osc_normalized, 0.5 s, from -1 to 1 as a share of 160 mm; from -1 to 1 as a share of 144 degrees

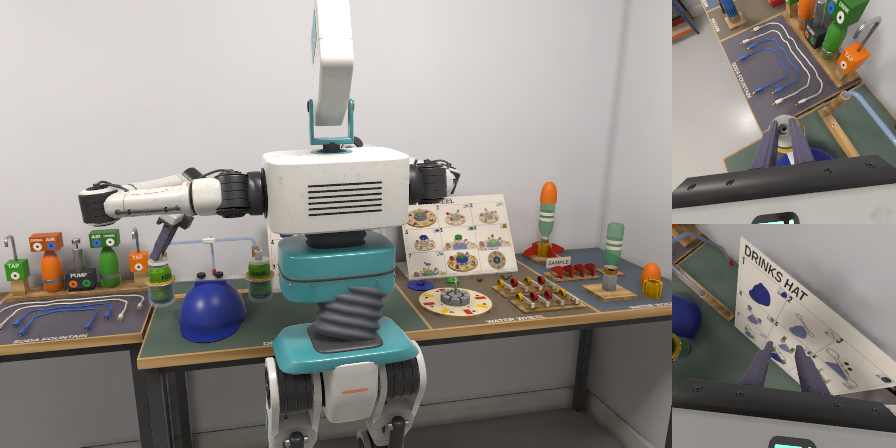R 548 -96 256, 36 21 -91, 51 -86 0, 42. L 399 458 209, 21 48 -85, 92 -39 1, 20. Base. Camera -1192 276 693, 94 -21 -26, -22 -97 -1

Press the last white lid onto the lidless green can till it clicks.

[0.000, 0.000, 0.000, 0.000, 0.000, 0.000, 0.35, 0.007, 0.005, -0.053, 0.000, 0.000, 0.000, 1.00, 0.000, 0.000, 0.000]
